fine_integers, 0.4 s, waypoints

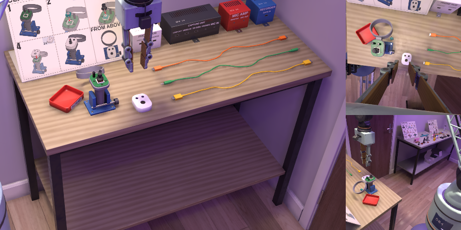R 286 -653 191, 0 -1 -100, 0 -100 1, 36. Base. Camera -1044 -53 1342, 63 -36 -69, -43 -90 7
28566,-65340,19106,31295,40,46,3644,0,0,0

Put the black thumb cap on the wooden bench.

31117,-56785,20183,31416,1,0,2952,-33,-3,0
